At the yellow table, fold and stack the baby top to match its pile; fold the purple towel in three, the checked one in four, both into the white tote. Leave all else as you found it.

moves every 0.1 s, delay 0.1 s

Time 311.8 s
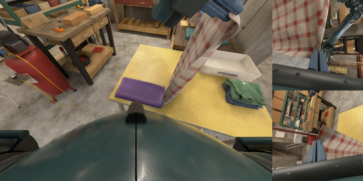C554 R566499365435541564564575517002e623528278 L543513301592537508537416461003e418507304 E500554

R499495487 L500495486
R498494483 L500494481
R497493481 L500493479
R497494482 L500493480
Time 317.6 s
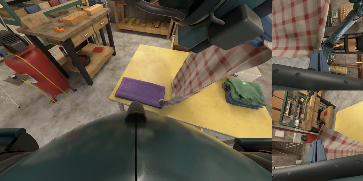C554 R571502355436542564565574517002e628530268 L553518288592538508538416461003e429501304 E500554

R513507492501501495500 L520507491498499504500
R515508492501501494500 L522508489498499504500
R515509492501501494500 L522508489498500504500
R514509492501501494500 L522507490498499504500
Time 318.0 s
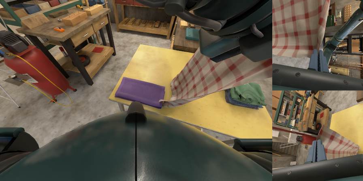C554 R577506352440545566571568517002e630531264 L561522284590543508543417464003e439498304 E500554

R514509492501501494500 L522507490499499503500
R515508491501501494500 L522507490499499503500e527494494
R515508491500501494500 L522508490498500504500e526494493
R514509492500501494500 L521507489498500504500
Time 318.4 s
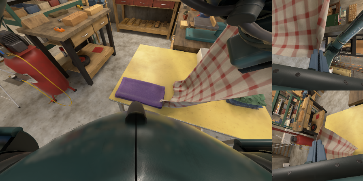C554 R583509348446549568577561517002e632532258 L571525280587548508548419466003e451496302 E500554

R514509493501501494500 L520507490498499503500
R511507494501501495500 L516505492499499502500
R507504496 L511504495499500502500
R503501499 L505501498
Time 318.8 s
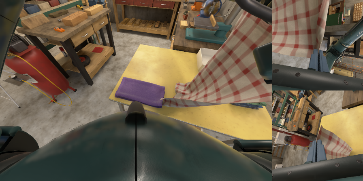C554 R588513345451553569582555516002e633533252 L579528276585552508552421468003e461495300 E500554

R501500500500500499500
hold
hold
hold
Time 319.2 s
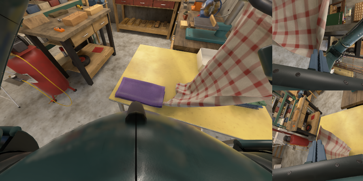C554 R589513345451553569582554516002e633533252 L580528275585553507552421469003e463495299 E500554

hold
hold
hold
hold
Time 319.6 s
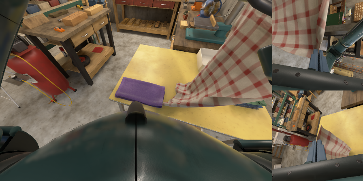C554 R589513345451553569582554516002e633533252 L580528275585553507552421469003e463495299 E500554

hold
hold
hold
hold
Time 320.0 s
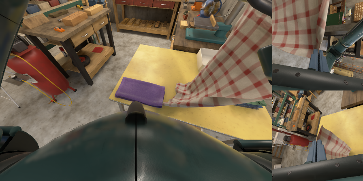C554 R589513345451553569582554516002e633533252 L580528275585553507552421469003e463495299 E500554

hold
hold
hold
hold
hold
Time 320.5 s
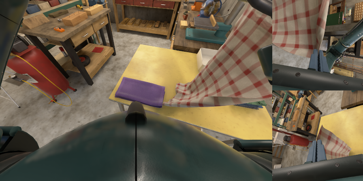C554 R589513345451553569582554516002e633533252 L580528275585553507552421469003e463495299 E500554

hold
hold
R494497500501500501500 L497499499499500500500
R488493499501499501500 L492497498497501499500
R478489498501497502500 L486495498494502499500
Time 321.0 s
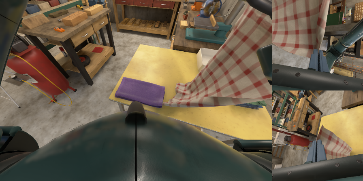C554 R587512345450552569582555517002e633532253 L578527275585553506552420470003e461496300 E500554

R470486498502496503500 L481493498493502499500
R468485498502495503500 L479492498492502498500
R468484497502495503500 L479493498492503498500
R467486498502495503500e495494515 L480493499492503499500
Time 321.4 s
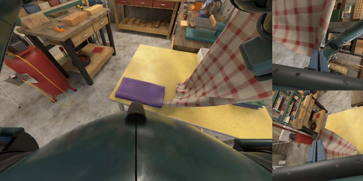C554 R575506343444549567578558523002e632532257 L571525274586551498549416477003e454498303 E500554

R466488498502495503500e495494514 L480493499492503499500
R466489498502495504500e495496514 L480494499492503499500
R467491499501495504500e494495515 L479494499492503498500
R467492499501495503500 L479494500492502499500
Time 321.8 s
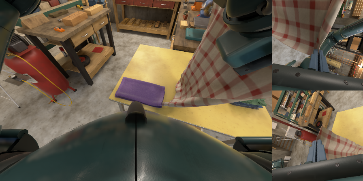C554 R559501342436544563573561531002e629529266 L561521274587548487546412486003e442505308 E500554

R466492500501494503500 L479495501492502500500
R466493500501494503500 L480496501492502500500
R465493500501494503500 L480495501493502500500
R465494500501494503500 L479495501493502500500
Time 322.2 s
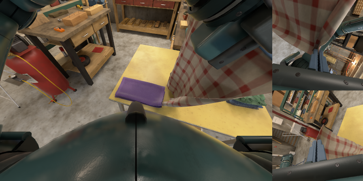C554 R545498342430541558568564537002e626527272 L553519274587546480546411494003e436510309 E500554

R466495500502494503500 L480496502492501500500
R473497501501496502500 L484497502494501501500
R483499501501497502500 L490498501496501501500
R492499500 L496499500
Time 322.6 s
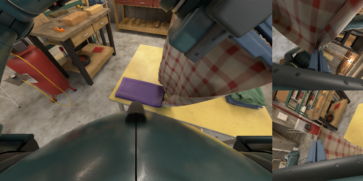C554 R533496342425538553563565542002e621526280 L545517275586544475546411501003e429516310 E500554

hold
hold
hold
hold
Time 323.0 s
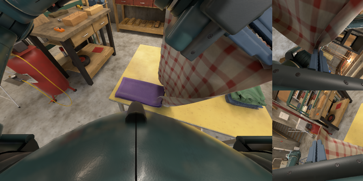C554 R531496342424537553562566543002e620526281 L544517275586544474546411502003e428517310 E500554

hold
hold
hold
hold
